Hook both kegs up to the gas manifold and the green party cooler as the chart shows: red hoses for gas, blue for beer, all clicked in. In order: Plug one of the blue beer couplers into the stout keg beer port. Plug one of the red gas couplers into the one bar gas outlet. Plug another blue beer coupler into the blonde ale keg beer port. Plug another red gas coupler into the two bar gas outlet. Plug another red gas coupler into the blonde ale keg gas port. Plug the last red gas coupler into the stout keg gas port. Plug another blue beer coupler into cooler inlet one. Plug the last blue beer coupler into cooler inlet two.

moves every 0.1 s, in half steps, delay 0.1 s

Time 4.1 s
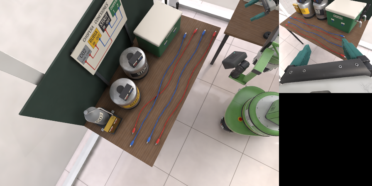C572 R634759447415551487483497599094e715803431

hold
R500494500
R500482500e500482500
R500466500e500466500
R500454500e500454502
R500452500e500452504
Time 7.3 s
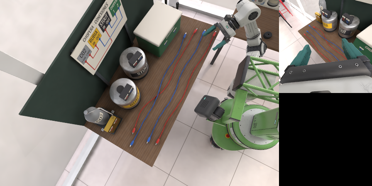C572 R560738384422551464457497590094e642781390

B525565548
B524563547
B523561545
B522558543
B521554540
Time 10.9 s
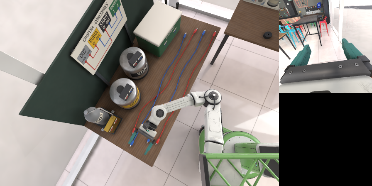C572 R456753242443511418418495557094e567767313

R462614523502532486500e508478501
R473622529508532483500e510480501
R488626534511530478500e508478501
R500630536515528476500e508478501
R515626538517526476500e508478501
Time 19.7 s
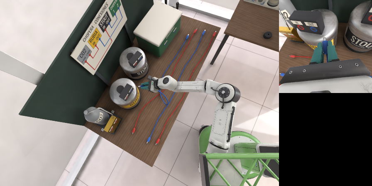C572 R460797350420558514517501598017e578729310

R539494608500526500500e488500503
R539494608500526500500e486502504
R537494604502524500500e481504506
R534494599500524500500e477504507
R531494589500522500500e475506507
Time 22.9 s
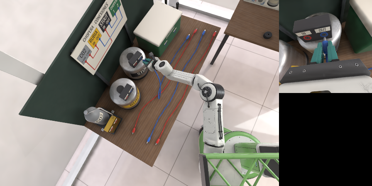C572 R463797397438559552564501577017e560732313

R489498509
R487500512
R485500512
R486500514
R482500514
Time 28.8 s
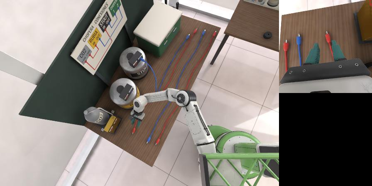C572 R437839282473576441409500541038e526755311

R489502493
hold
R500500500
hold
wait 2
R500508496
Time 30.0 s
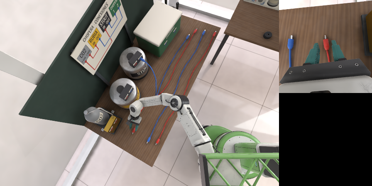C572 R432850275477576440406500535038e519763308

R495536489e493534489
R497526492e501530492
R500512496e500516496
Re502506500
R502504500502500500462
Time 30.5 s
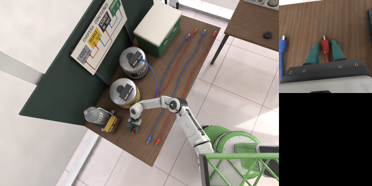C572 R431857273477576440407500536038e517771305

hold
hold
hold
R498504498500500500500
hold
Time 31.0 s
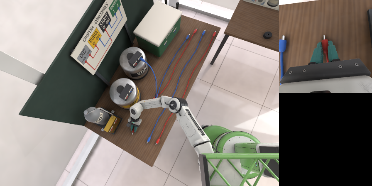C572 R431857273477577440407500536018e517771305

R502504498
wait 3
R502490500
R502474504
R503442510
R506422513500502500500
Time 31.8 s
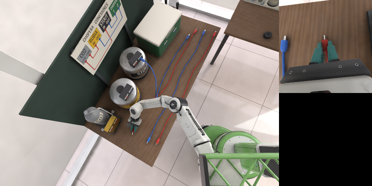C572 R431855274477577440407500536018e518770306

R502424514498514500500
R495442511496526502500
R489466505494534503500
R486482502494538503500
R486492500496538502500
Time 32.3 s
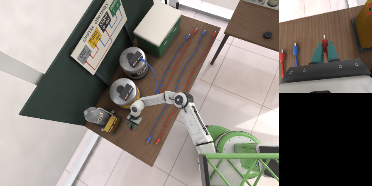C572 R431839276467575443414500551018e526759311

R488494501497538504500
R488494501497538504500
R488494503497538504500
R486494504497538504500
R488494503497538504500
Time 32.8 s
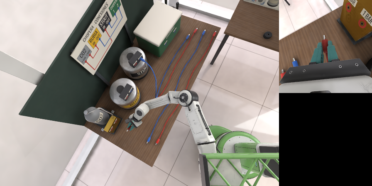C572 R427837277446572456437500578018e532757313

R488492501498538504500
R488494503498538504500
R488494503499538506500
R490494503499538506500
R490494503498538504500e467458490
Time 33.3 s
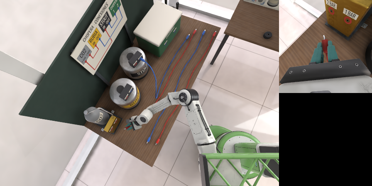C572 R424836278431569477468500595018e530749312

R488494503500538504500e460460487
R491494505500538504500
R491492505501540506500e464482486
R493492505501540506500e475506491
R493494505503538506500e483524496
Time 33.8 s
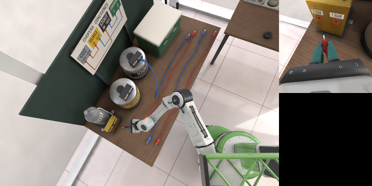C572 R421834279425566499499500600018e521741309

R493494505503538506500e490542499
R492494503500538504500e492554501
R494494503502536504500e492558497
R494494503502532504500e491558495
R496496502502524504500e493548495
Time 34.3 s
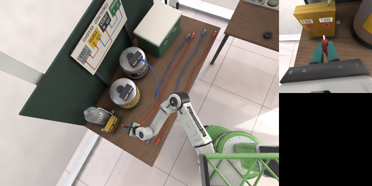C572 R419833280427562529537500593018e518751308

R498498502500516502500
Re500520498
hold
R500498500
hold
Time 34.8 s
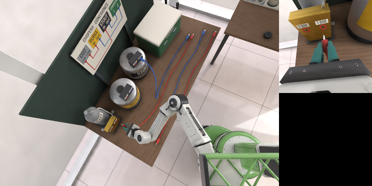C572 R419832281431561539549500587018e517759307

hold
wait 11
R496502500500500498500
R492504503497502494500
R489506505495502489500
R485510510492500485500
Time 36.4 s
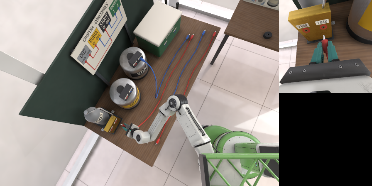C572 R418833281432562538549500587018e516758307

R483512510490500485500
R483510508490500485500
R487506506493500489500
R491502505495500493500
R496502500
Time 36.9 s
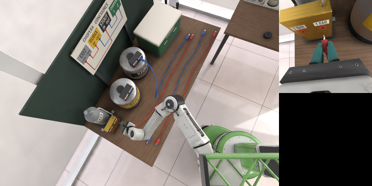C572 R414836283441573533549500587018e512753305

R498500500
hold
hold
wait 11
R494500503
R489500505502500498500
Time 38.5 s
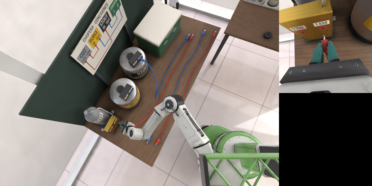C572 R413836283441574532549500587018e511752305

R485500508
R487498508
R487498508
R485498508
R485500508
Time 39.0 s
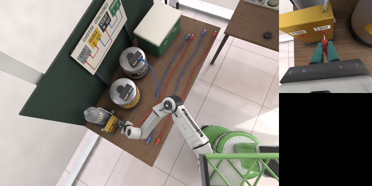C572 R410836285442575533549499587018e508752304

R485498510
R483498510
R481498510
R479498511
R479498511
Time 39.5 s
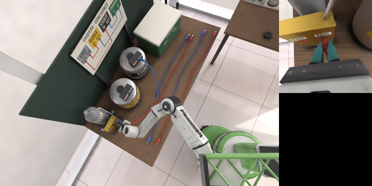C572 R405836288443575533549499587018e506752302

R477498513
R477498513500500504500
hold
R487498508
R494498503
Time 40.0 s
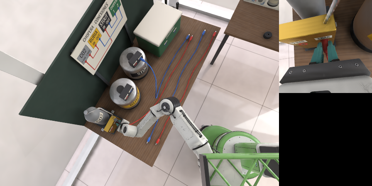C572 R404836288444576532549500587018e505751302

R502498500
R504498498
hold
hold
R502496500500500502521
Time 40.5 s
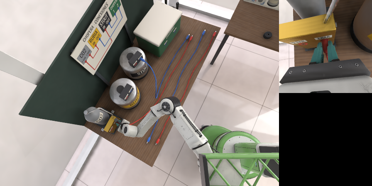C572 R404836288442575532549500587018e506752302

hold
hold
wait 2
R504496498
hold
hold
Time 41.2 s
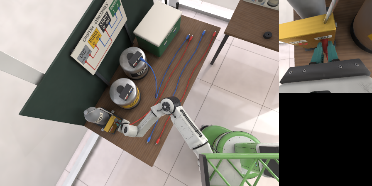C572 R404836288442575532548500587018e506752302

hold
hold
R504496498
R511486495
R525468487
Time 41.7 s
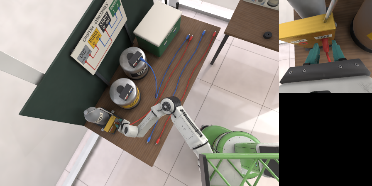C572 R405836288442574532549500587039e507752303

R541448477
R551450472502492500500
R555468473502478502500e551464522
R554490477502466504500
R548506480500462504500
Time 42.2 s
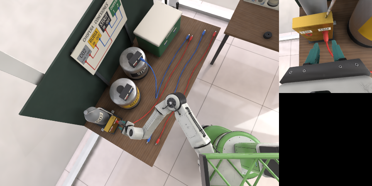C572 R415825282439574529542499591039e515743307

R540514483500462504500
R540518483500462504500
R540516483500462504500
R542516483500462504500
R542516483498462504500
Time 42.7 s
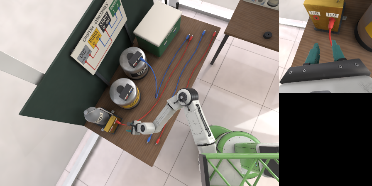C572 R427828277430571507508499600039e531745312

R542516483498462504500
R542516485498462504500
R542516483498462504500
R544516483498462504500
R544516483498462504500
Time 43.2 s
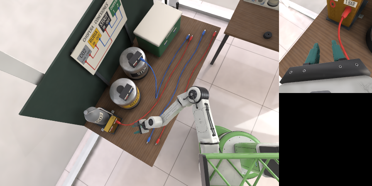C572 R439833273429568481473499596039e546750315

R544516483497462504500
R544516485497462504500
R546514484497462504500
R546514484496462502500
R546516482496462502500
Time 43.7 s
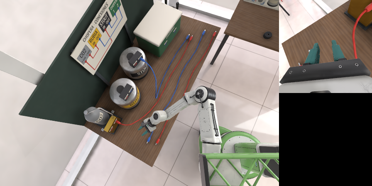C572 R450837269436565458445499583039e555754315

R546516482496462502500
R544514485496462502500e496504500
R543514487496466502500e492500499
R535510490496472502500e490504499
R523506493498482500500
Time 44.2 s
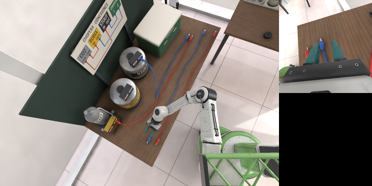C572 R463841264455561435418499557039e557756315

R511506495500490500500
R504500500500496500500
R502500500
hold
hold
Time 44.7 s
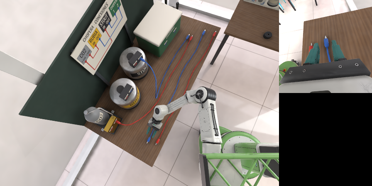C572 R466842263460560431413500549039e556756315

R495508493
R490518483
R484532472
R480542464
R482546466
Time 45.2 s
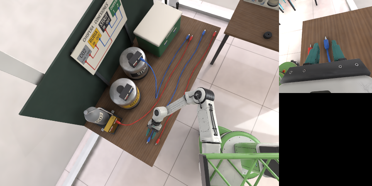C572 R465845261460560431413500549039e553760314

R487544475
R492536487
R495526493
R500512496
hold
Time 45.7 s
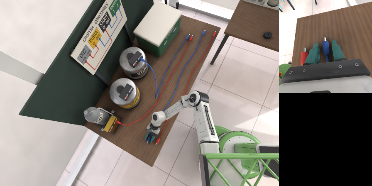C572 R461856254460560430413500549039e548770313

R500504500500500500462
hold
hold
hold
hold
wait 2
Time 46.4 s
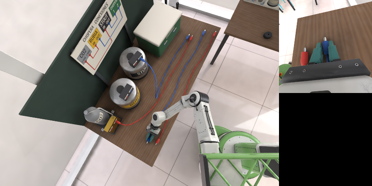C572 R461856254461560430413500549019e549770313

hold
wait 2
R500492502
R502474504
R505442509
R508418515500502500500e516428512
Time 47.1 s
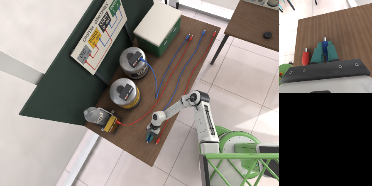C572 R462853255460560430413500549018e549768313

R508408519500512500500
R506412519500524500500
R504424520500532500500
R500438520500538500500
R499448522498540500500
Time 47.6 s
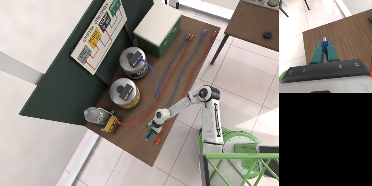C572 R463831260448561440424500565018e559750315

R499450528498538502500
R499454538500538502500
R496456547500538500500
R493460557500538500500
R492464565500540500500
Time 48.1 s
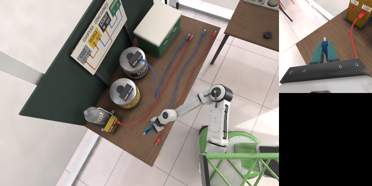C572 R462818270430560461452500588018e573743313

R491468574500540500500
R490468580500538500500
R490468582500538502500
R490468584502540502500
R492470582502540500500e507482495
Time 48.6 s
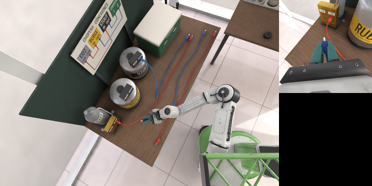C572 R460810288421560486482500598018e580737311

R492470582500538500500
R494470581500538500500
R492468582500540500500
R494468581500540500500
R494468579502538500500
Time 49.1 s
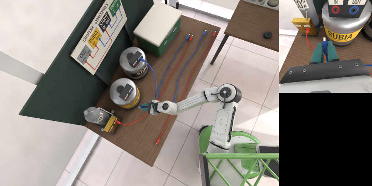C572 R457801313422560518522501597018e580731310

R495470575502536500500
R496474567500532500500
R498480549500524500500
R497488529502516500500
R500494514
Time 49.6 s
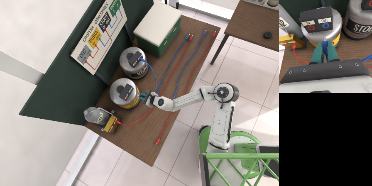C572 R456795329430560538548500588018e574724309

hold
hold
hold
hold
R492502503500502500500
R485506506
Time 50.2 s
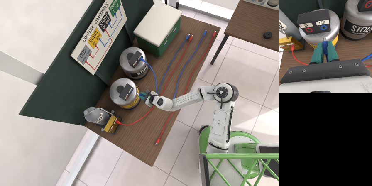C572 R456795331431560540550499587018e573723309

R473512511498504500500
R466514518498506500500
R470510516
R479502511
R491498507
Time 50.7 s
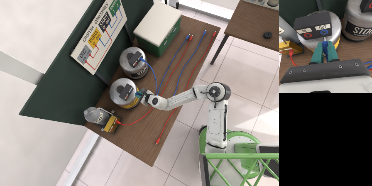C572 R449797334432560542553500585018e566726311

hold
hold
hold
R496500502
R491500505
R489500505
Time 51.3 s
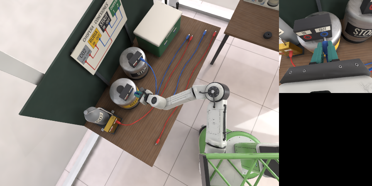C572 R447797335432560542553500585018e564726312

R489500507502502502500
R489500509
R485498510500500500500
R483498510
R483500510
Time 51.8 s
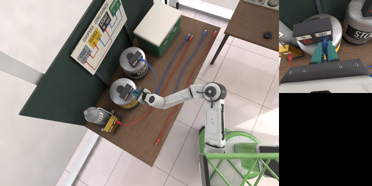C572 R444798337432560543553500585018e561727312

R481498510
R479498511
R481498510
R483498508
R487498508
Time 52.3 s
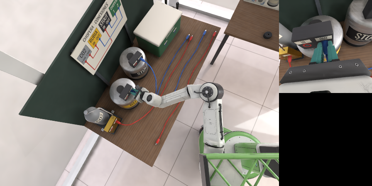C572 R441798339433560543554500584018e557726312

R489498505
R496498500
R503498496
R505498495
hold
hold
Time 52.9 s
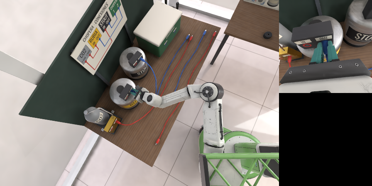C572 R441798339432560543554500584018e558727313

R503498496500500500521
hold
hold
hold
hold
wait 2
